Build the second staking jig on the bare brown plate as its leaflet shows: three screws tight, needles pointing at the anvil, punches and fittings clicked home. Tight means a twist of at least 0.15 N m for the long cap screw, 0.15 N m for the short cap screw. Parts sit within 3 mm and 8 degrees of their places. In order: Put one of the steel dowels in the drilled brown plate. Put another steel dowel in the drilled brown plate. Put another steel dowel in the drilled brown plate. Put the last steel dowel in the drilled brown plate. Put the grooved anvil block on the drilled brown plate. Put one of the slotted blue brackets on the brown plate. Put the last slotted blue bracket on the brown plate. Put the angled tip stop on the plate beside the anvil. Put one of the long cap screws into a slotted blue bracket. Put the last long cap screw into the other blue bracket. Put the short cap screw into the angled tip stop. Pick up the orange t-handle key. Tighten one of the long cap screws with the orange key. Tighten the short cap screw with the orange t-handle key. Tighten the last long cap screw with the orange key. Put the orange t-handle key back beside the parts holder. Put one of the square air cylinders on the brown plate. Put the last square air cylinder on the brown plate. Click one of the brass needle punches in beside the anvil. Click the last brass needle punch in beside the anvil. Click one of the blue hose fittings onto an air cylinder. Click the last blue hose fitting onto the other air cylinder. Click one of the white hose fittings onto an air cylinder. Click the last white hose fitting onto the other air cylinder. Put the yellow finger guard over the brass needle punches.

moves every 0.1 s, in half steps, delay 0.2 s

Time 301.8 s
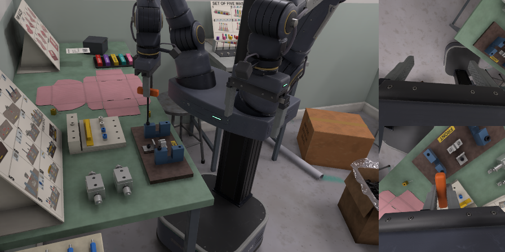C532 R475615479500600501488500401017e468513543 L541591400500600500425500566110e591510457

R500500503498386501500e486508501
R500500503500392500500
R501500502500432500500
R501502502
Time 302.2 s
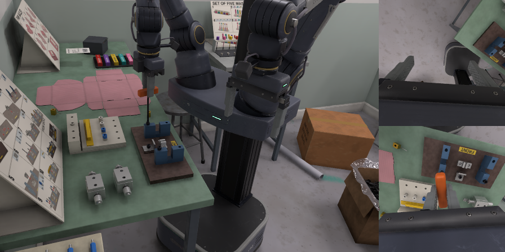C532 R475615479500600500568500426017e464514544 L541591400500600500425500566110e591510457

R501506502
R501508502500500500500
R501506502
R501506502
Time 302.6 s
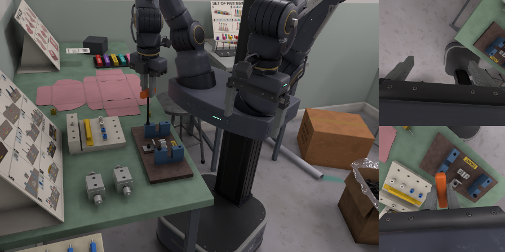C532 R475616479500600500586500450017e462515544 L541591400500600500425500566110e591510457

hold
hold
R500500503500544500500
R500502503500590500500
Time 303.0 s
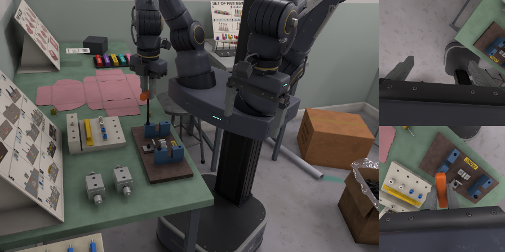C532 R475617478500600500587500450017e462516543 L541591400500600500425500566110e591510457

R500502503500606500500
R500502503500608500500
R501502502500608500500
R501500502500608500500
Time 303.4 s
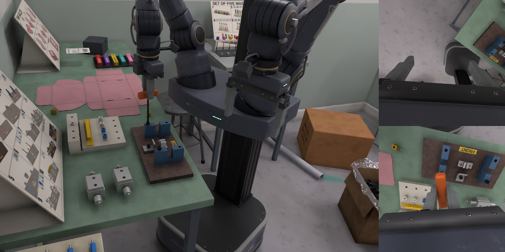C532 R475617479500600500549500413017e465514543 L541591400500600500425500566110e591510457

R500500503500608500500
R500500503500608500500
R500500503500608500500
R502500503501608502500
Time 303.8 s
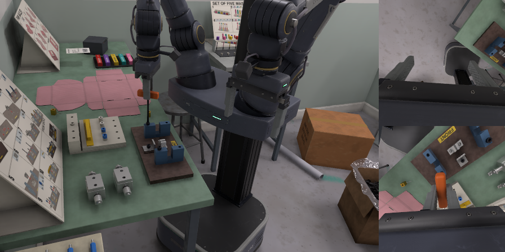C532 R475617478500600500470500405017e469512542 L541591400500600500425500566110e591510457

R502502503501610502500
R500502503500608500500
R500502503502608499500
R500502503502608499500
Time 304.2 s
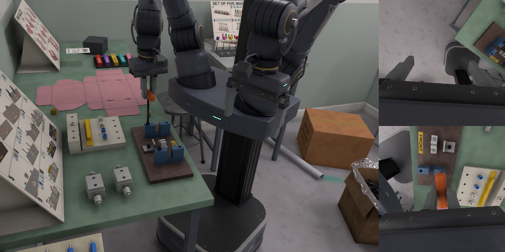C532 R475617478499600500410499457017e473510541 L541591400500600500425500566110e591510457

R501500504500606500500
R501500504500606500500
R501500504500608500500
R502500503502608499500
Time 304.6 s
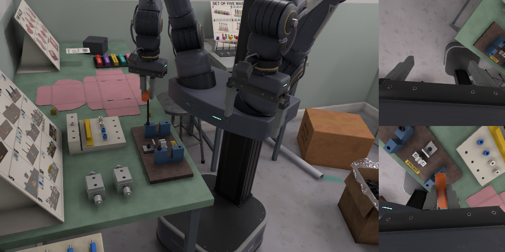C532 R475617478500600500407500537017e478509540 L541591400500600500425500566110e591510457

R502500503502608499500
R502502503502608499500
R502502503499608498500
R502502503499606498500
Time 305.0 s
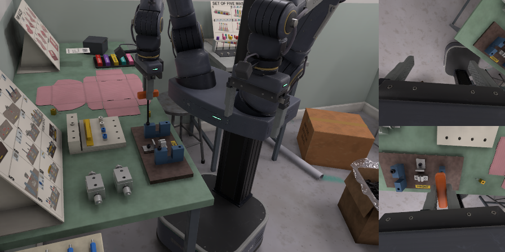C532 R475617478500600500463500593017e483508538 L541591400500600500425500566110e591510457

R501502502500610497500
R501502502500606497500
R501502502500606500500e538498483
R501500502500600500500
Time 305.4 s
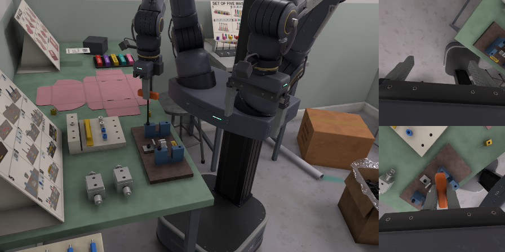C532 R475617479500600500534501594017e488507536 L541591400500600500425500566110e591510457

R501496502
R501490502500504500500
R501486502499490498500
R501488502499488498500
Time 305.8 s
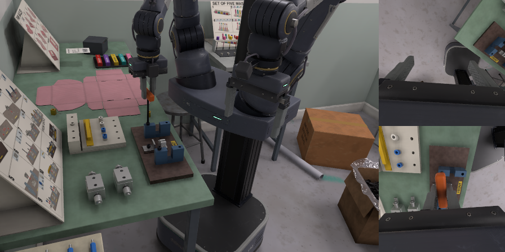C532 R475617479500600500589500546017e495506534 L541591400500600500425500566110e591510457

R500492503500450500500
R500496503500408500500
R500500503500390500500
R500500503500388500500
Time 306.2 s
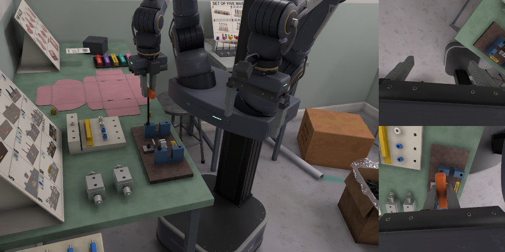C532 R475615478500600500582500557017e493506536 L541591400500600500425500566110e591510457

R502498503500384500500
R501498502500384500500
R500498503500388500500
R500498503500388500500
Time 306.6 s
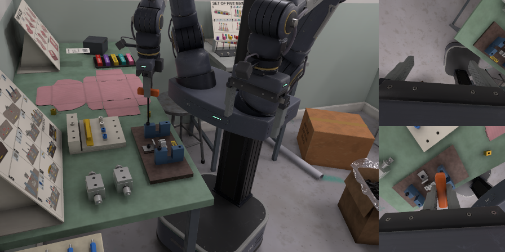C532 R475615479500600500503500600017e486507538 L541591400500600500425500566110e591510457

R500500503500384500500
R501500502500386500500
R501498502500386500500
R501498502500384500500
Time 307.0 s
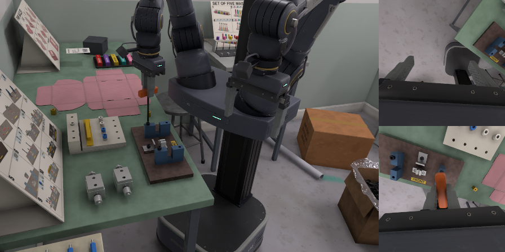C532 R475615479500600500425500566017e481508540 L541591400500600500425500566110e591510457

R500500503500388500500
R500500503500386500500
R500498503500384500500
R501498502500388500500
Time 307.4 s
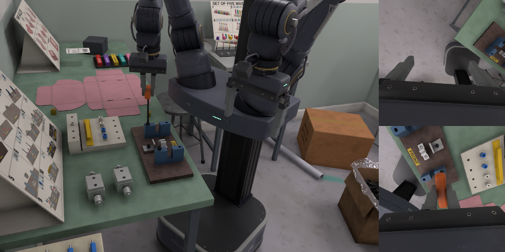C532 R475615479500600500401500487017e476509541 L541591400500600500425500566110e591510457

R501498502500384500500
R501500502500384500500
R500500503500386500500
R500498503500386500500
